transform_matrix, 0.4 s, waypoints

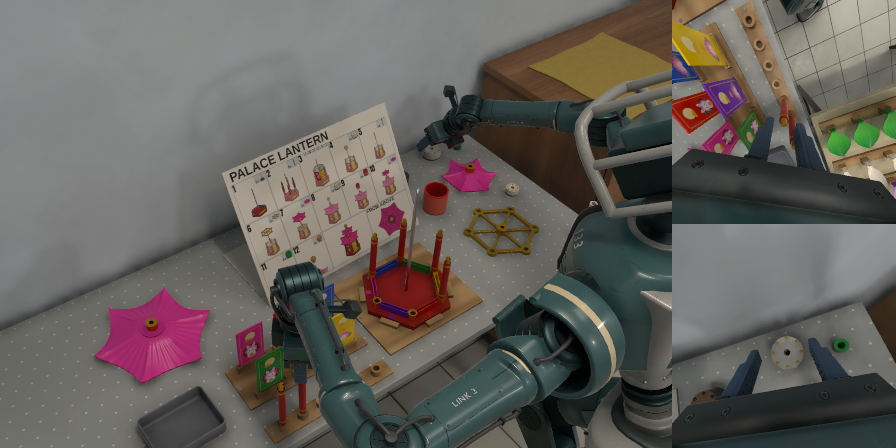R 715 -338 42, 57 -15 -81, -26 -97 -1, 66. L 366 429 147, 0 0 -100, -71 70 0, 29. Base. Camera -202 918 1175, 52 -52 -68, -69 -72 2
right matrix: 0.783 -0.260 0.565 0.715 -0.215 -0.965 -0.147 -0.338 0.584 -0.007 -0.812 0.042; gripper: 0.066
left matrix: -0.705 -0.709 0.002 0.366 -0.709 0.705 -0.004 0.429 0.002 -0.005 -1.000 0.147; gripper: 0.029
base: 0.000 0.000 0.000

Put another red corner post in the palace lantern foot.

right matrix: 0.783 -0.260 0.565 0.715 -0.215 -0.965 -0.146 -0.338 0.584 -0.007 -0.812 0.041
left matrix: -0.705 -0.709 -0.001 0.367 -0.709 0.705 -0.004 0.429 0.003 -0.002 -1.000 0.099
